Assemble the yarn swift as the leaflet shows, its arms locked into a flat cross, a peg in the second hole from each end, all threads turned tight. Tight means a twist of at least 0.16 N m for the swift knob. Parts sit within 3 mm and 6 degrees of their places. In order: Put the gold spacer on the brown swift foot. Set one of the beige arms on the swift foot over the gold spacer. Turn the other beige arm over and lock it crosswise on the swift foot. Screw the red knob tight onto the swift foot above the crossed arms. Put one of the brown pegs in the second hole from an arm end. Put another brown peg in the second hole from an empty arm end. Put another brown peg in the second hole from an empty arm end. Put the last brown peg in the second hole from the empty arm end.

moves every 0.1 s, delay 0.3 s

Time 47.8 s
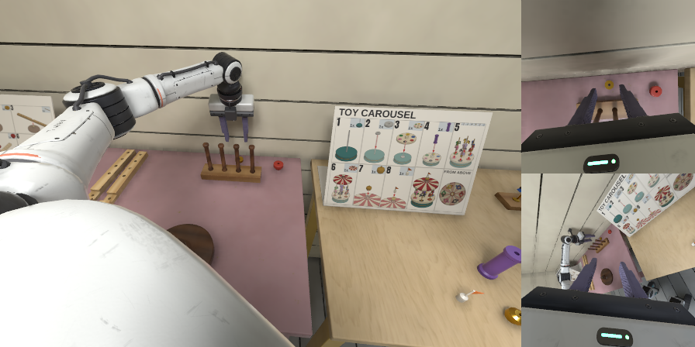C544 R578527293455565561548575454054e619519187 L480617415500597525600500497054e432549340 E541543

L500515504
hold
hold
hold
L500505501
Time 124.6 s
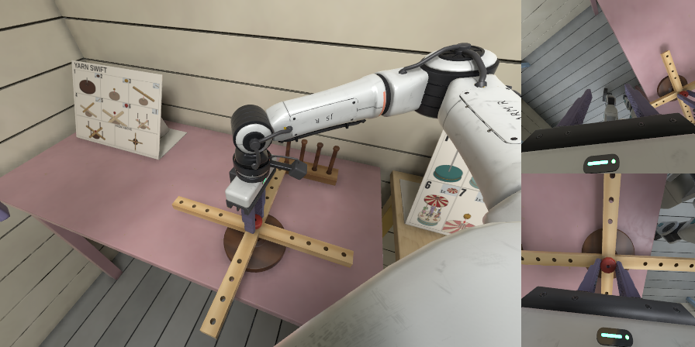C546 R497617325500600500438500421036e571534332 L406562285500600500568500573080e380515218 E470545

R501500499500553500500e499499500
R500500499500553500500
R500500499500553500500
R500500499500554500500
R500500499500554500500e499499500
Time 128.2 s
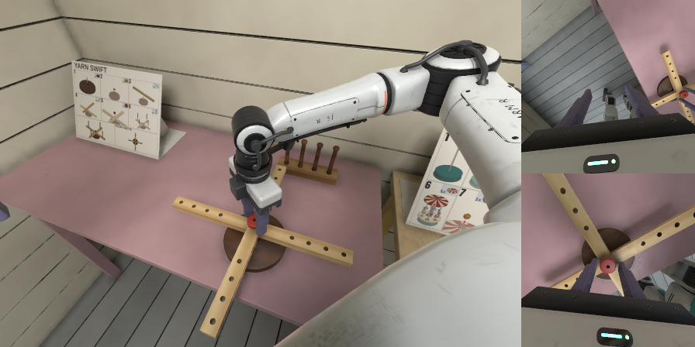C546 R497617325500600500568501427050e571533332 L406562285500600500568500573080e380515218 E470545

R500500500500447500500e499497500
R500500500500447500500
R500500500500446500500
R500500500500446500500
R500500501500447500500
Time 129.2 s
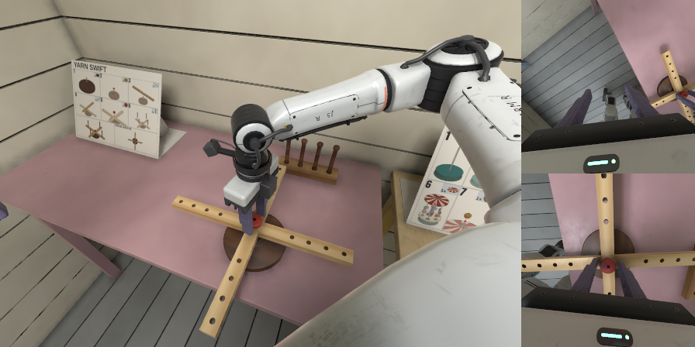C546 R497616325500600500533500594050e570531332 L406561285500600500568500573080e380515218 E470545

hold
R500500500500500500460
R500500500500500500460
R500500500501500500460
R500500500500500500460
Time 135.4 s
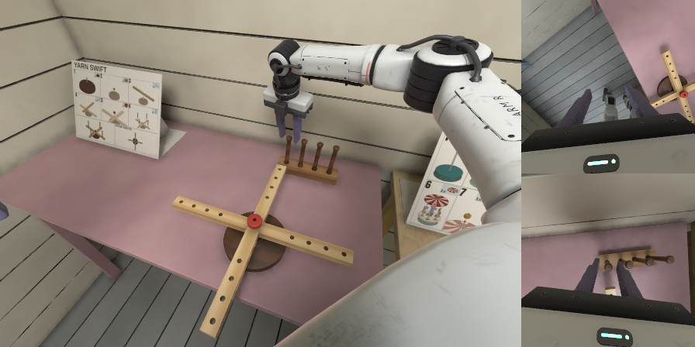C546 R525609400515597521582500443041e567533333 L406562285500600500568500573080e380515218 E470545

R501510501e500500499
hold
hold
R500500500500500500460
R500500500500500500460
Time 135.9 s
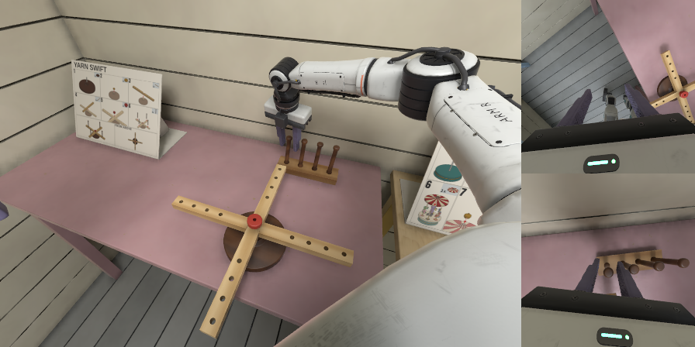C546 R526616400515597521582500443041e566535333 L406562285500600500568500573080e380515218 E470545

R500500500500500500460
R500500500500500500461
hold
hold
hold
hold
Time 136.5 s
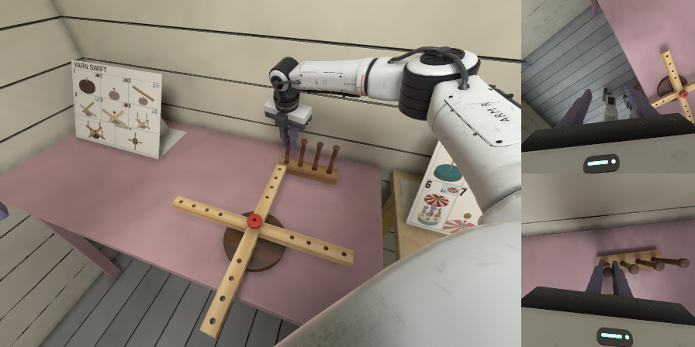C546 R526616400515597521582500443018e566535333 L406562285500600500568500573080e380515218 E470545

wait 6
R500491500
R500480499
R499471494500503500500
R497467488500506500500
R495464480500511500500
R493464473499515501500
R491469468499517500500
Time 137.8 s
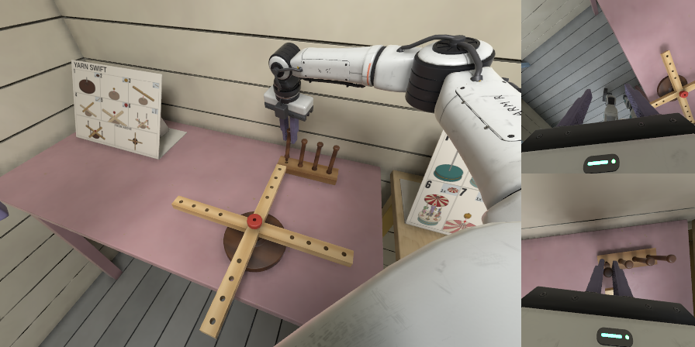C546 R525605398515596521580501440018e569530332 L406562285500600500568500573080e380515218 E470545

R490478465499518500500
R488492461499518500500
R489503460499517499500
R490510465499514499500
R492511473499511500500
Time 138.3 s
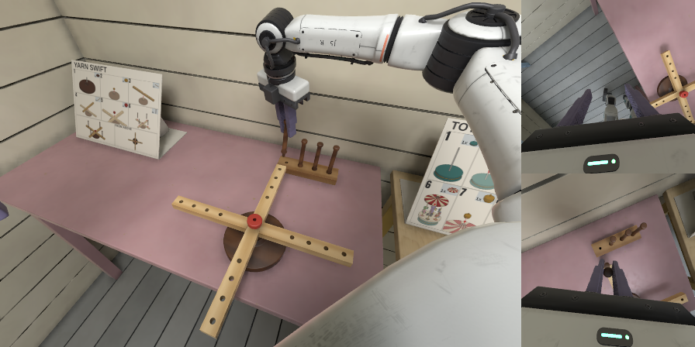C546 R521591382520597516559501420018e571523331 L406562285500600500568500573080e380515218 E470545

R496507485499506500500
hold
R499501499
hold
hold
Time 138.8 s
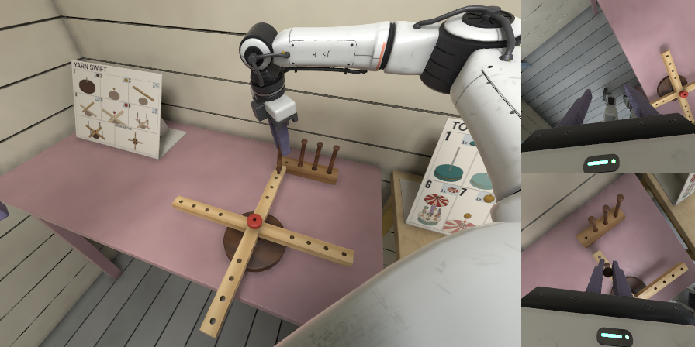C546 R517595368524597511542500409018e570524331 L406562285500600500568500573080e380515218 E470545

R497503500501500500500
R495507499
R496509499
R499509500
R500508500
R500509500
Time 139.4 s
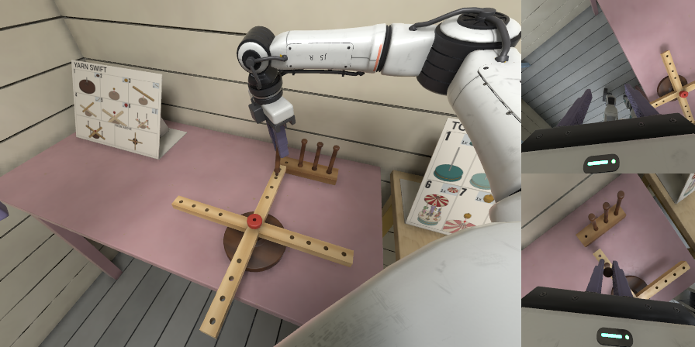C546 R515597367524596512542501409018e568525332 L406562285500600500568500573080e380515218 E470545

R500511500
R500511500
R500507500
hold
hold
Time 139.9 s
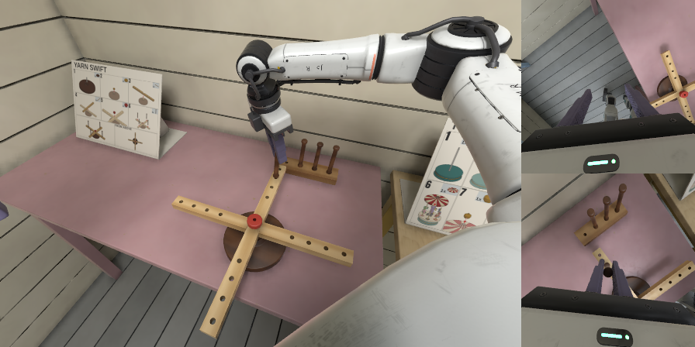C546 R515602367524596512542501409018e568527332 L406562285500600500568500573080e380515218 E470545

hold
R500500500500500500519
hold
hold
hold
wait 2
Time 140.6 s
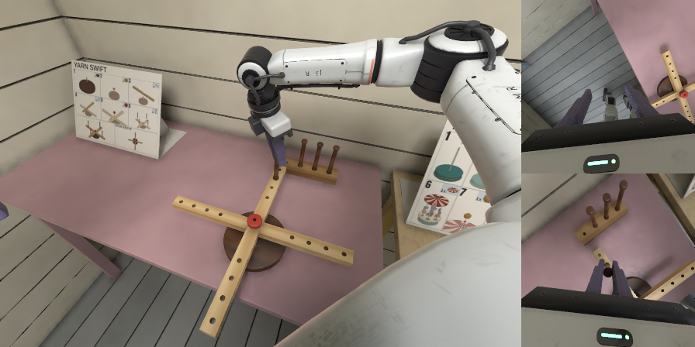C546 R515603367523596512542501409028e568527332 L406562285500600500568500573080e380515218 E470545

R499493500
R498482499e501489498
R499473501500501501504e500485498
R504470506500503500500
R513479517500505500500
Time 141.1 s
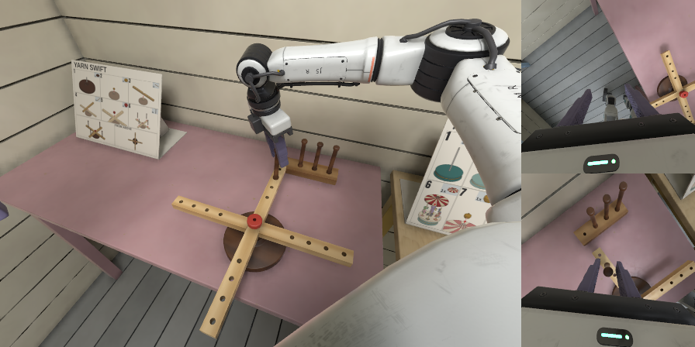C546 R514600367523597512542501409037e568525332 L406562285500600500568500573080e380515218 E470545

R522496528500507500500
R528508534500509500500
R530513535500509500500
R528515534500509500500
R526516532500508499500
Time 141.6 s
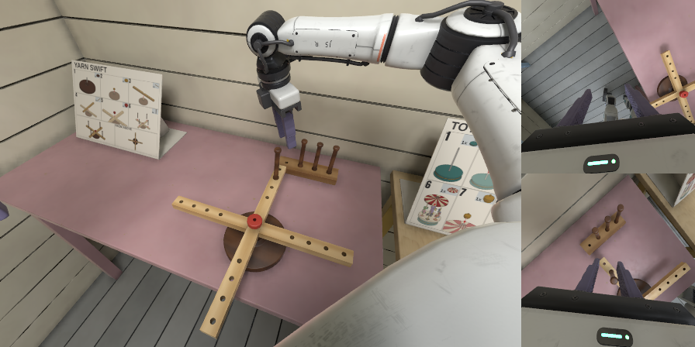C546 R523593378524597509532501405041e570523331 L406562285500600500568500573080e380515218 E470545

R521517525500506499500
R515519516501504500500
R508516508501502500500
R503507504
R500501501
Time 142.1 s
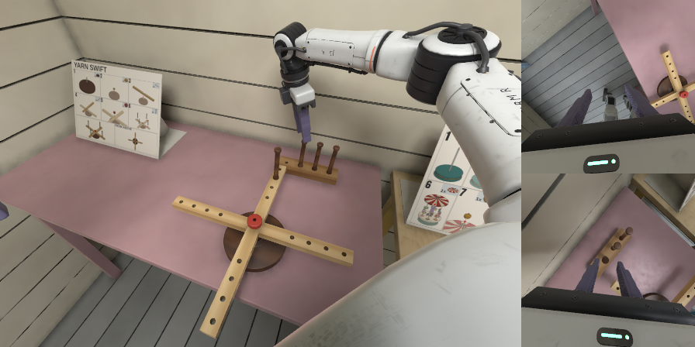C546 R536602393525597504519500402041e567529332 L406562285500600500568500573080e380515218 E470545

hold
R500500500
R500505500
R501512500
R503518501
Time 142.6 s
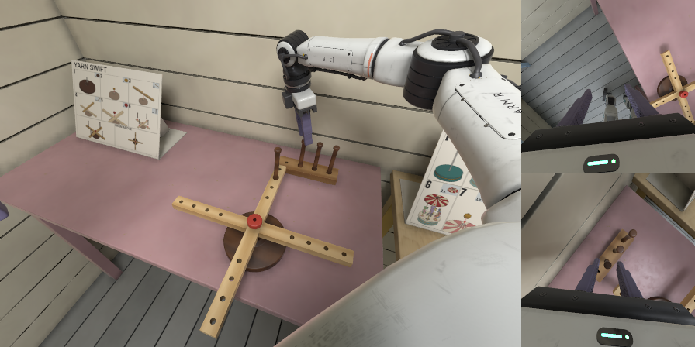C546 R537604394525597505518500402041e567530333 L406562285500600500568500573080e380515218 E470545

R504520501
R503520501
R502518500
R501514500
hold
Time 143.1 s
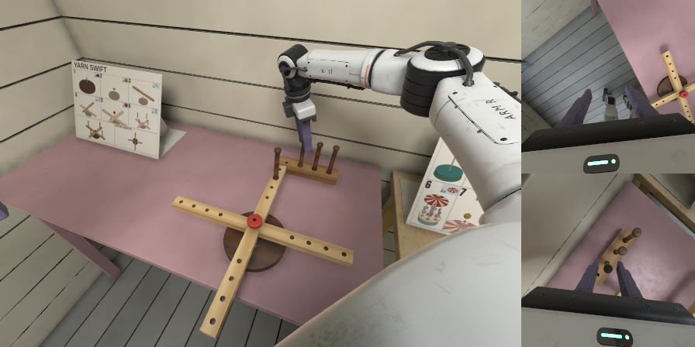C546 R538613394525597505518500402041e567534333 L406562285500600500568500573080e380515218 E470545

hold
R500499500501500500460
R500500500501500500460
R500500500500500500460
hold
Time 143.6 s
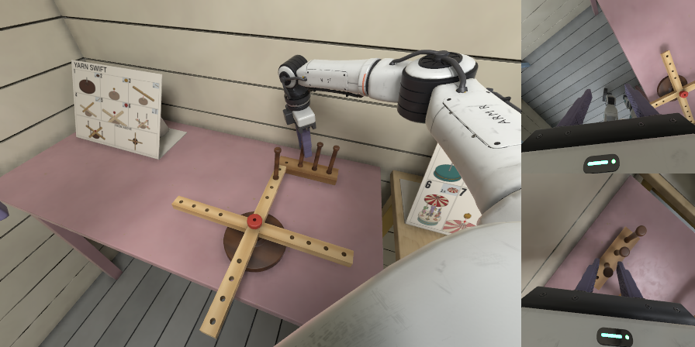C546 R539617394525597505518501402041e567536333 L406562285500600500568500573080e380515218 E470545

R500500500500500500461
hold
hold
hold
hold
hold
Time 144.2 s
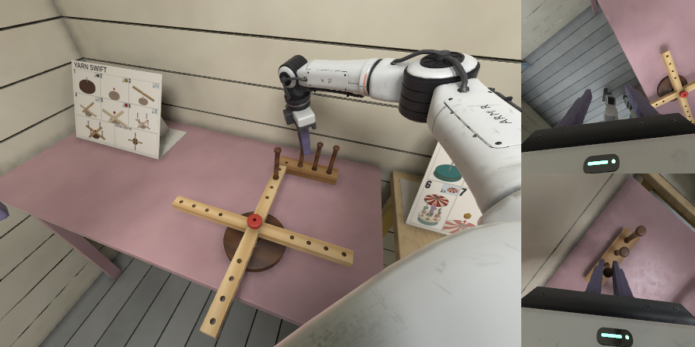C546 R539617394525597505518501402019e567536333 L406562285500600500568500573080e380515218 E470545

hold
R500491500
R499480500
R496470498500498500500
R492465495499496500500
R487462491499493500500
R481461487499490501500e502477497
R476460485499488501500e499478497
